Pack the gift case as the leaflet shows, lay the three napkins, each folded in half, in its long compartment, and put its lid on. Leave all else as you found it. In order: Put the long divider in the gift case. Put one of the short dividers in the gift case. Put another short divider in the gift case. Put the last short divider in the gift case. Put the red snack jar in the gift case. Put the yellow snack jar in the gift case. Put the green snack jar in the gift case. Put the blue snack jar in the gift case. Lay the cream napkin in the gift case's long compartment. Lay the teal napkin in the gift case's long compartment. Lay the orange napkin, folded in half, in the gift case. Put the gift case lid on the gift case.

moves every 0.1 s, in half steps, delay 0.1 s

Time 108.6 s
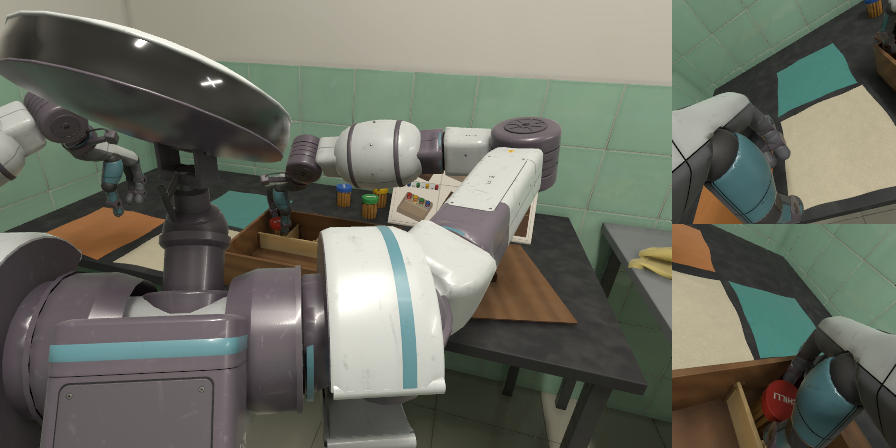C526 R465620502496600509456490589035t521520653i521595655m509556578e586550432 L382594472500600500487500401048t521476653i530408654m506408654e296578374

Ri500501500m500499507
Rt500501500m500500507
Rm500500508
Rt500501500m500500507
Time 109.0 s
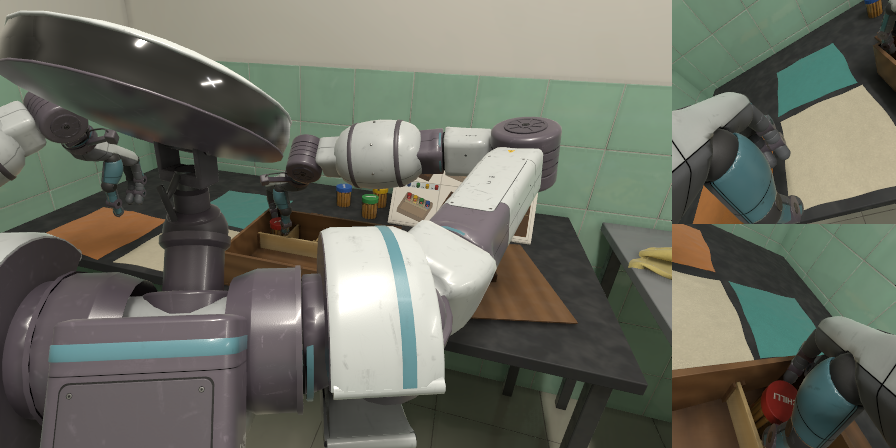C526 R465620502496600509456490589038t521518653i521597655m509555584e586550432 L382594472500600500487500401048t521476653i530408654m506408654e296578374

Rm500499506
hold
Rm500500502
R500498500
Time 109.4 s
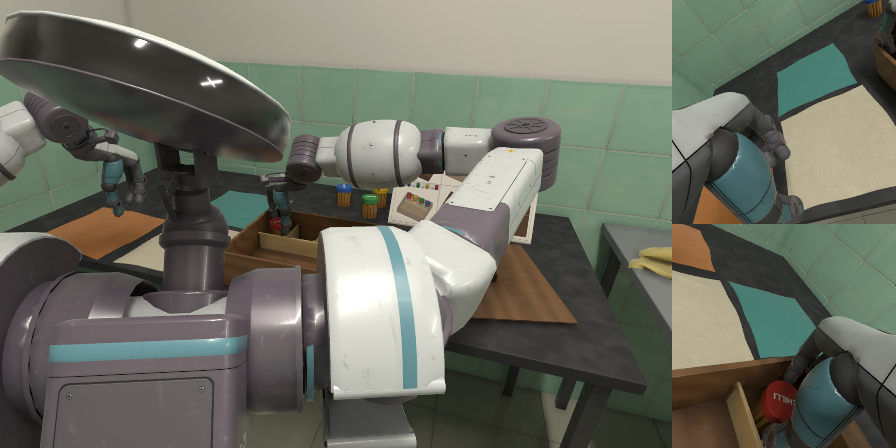C526 R465620502496600509456490589037t521519653i521597655m509554592e586550432 L382594472500600500487500401048t521476653i530408654m506408654e296578374

R500494502
R500488502
R500484500
R500476500
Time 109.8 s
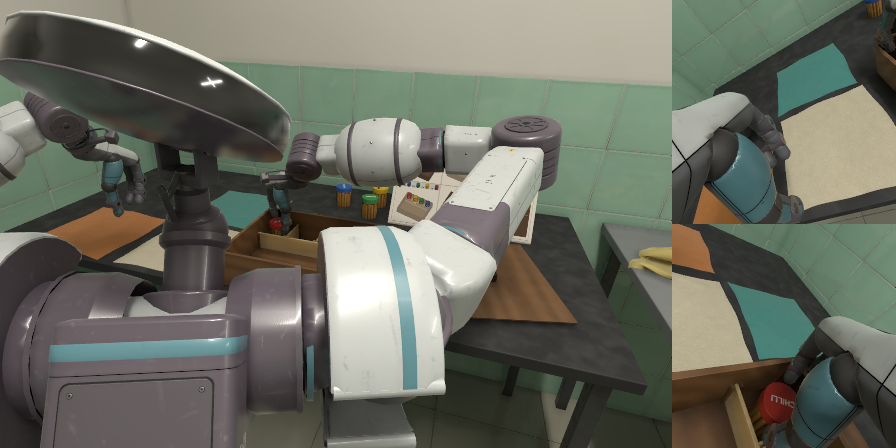C526 R465618502496600509456490589037t521519653i521597655m509554593e586549432 L382594472500600500487500401048t521476653i530408654m506408654e296578374

R500468500498500498500t500499500i500501500
R502458502496500499500t500496500i500504500
R507452505496502499500t500499500i500501500e497478494
R521452513495504497500t500496500i500504500e503482491
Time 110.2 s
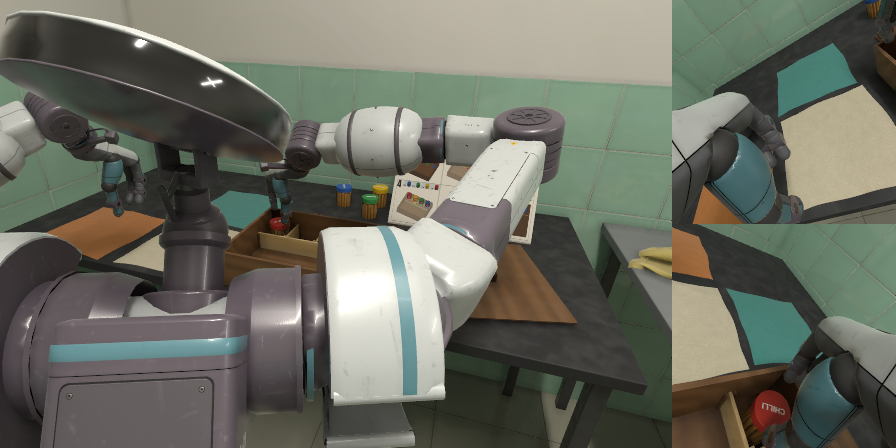C526 R465611502496600507456492589040t521517653i521599655m509554593e586546431 L382594472500600500487500401048t521476653i530408654m506408654e297578374

R536460522495508497500t500494500i500506500
R553470537495512497500t500493500i500507500
R568482549497516496500t500495500
R577490555497518496500e516502487
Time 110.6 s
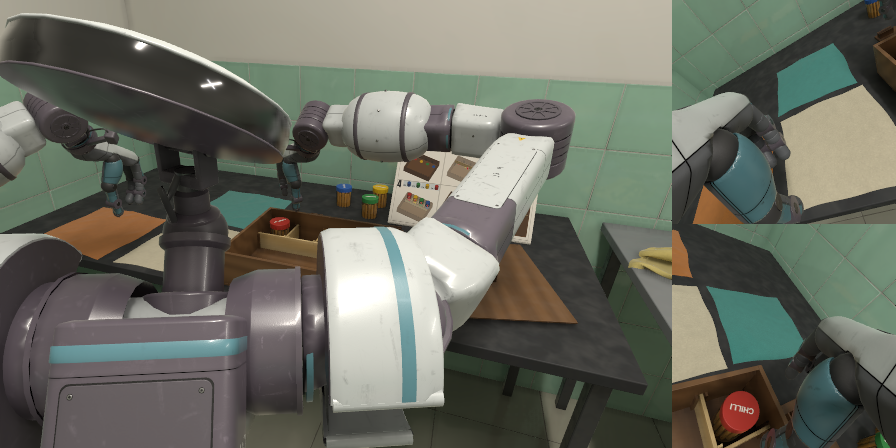C526 R474604508499600504462496592049t521511654i521606655m509554593e588542429 L382594472500600500487500401048t521476653i530408654m506408654e297578374

R582494558499518496500e514506489
R582496560499518496500e516508489
R582494560499520496500e511504492
R582494558499520494500e507502495
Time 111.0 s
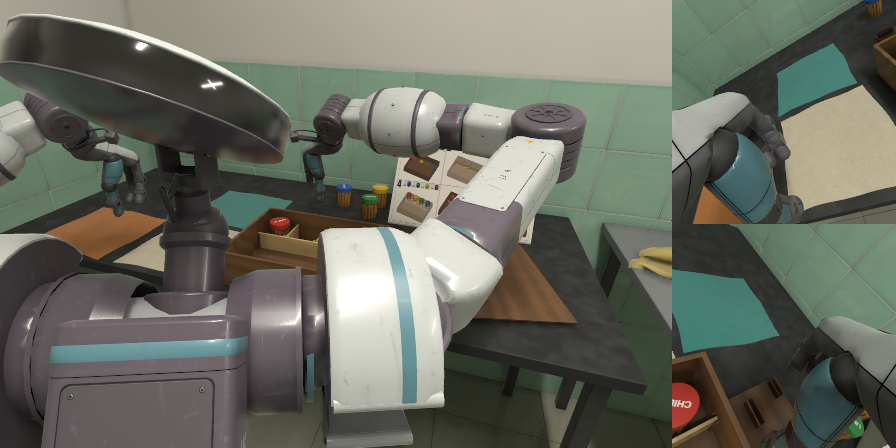C526 R490602520501600503474498596051t521509654i521607655m509554593e591543426 L382594472500600500487500401048t521476653i530408654m506408654e297578374

R582494558499520494500 L500500500
R582494558499520496500
R582494558499520496500
R578496561499518496500
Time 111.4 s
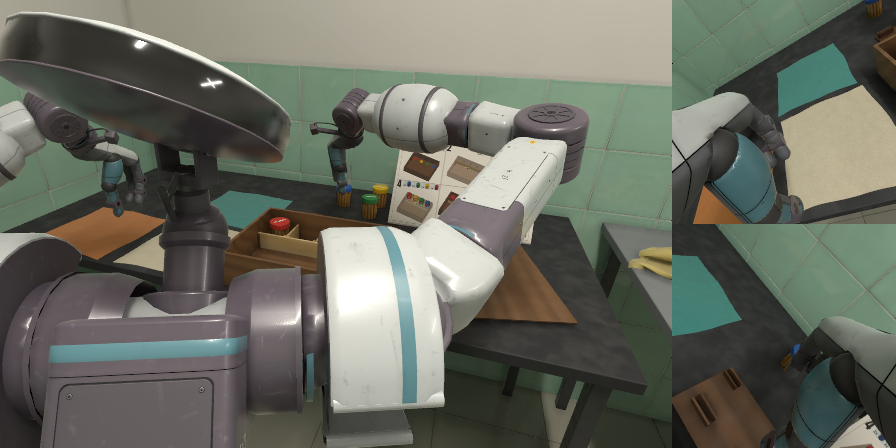C526 R507601532504600501488500599051t521509654i521607655m509554593e592543425 L382594472500600500487500401048t521476653i530408654m506408654e297578374

R572498562501516494500e490508512
R562502562501514494500
R552506564501514494500
R544506565501512494500
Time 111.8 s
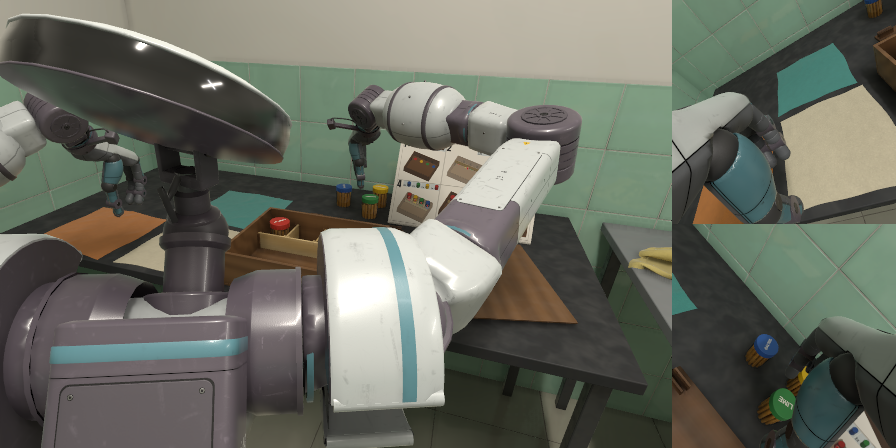C526 R522601545507600500499501600051t521509654i521607655m509554593e590544427 L382594472500600500487500401048t521476653i530408654m506408654e297578374

R540508564501510494500
R538510564501510494500
R538512564501510494500
R536512563501508496500
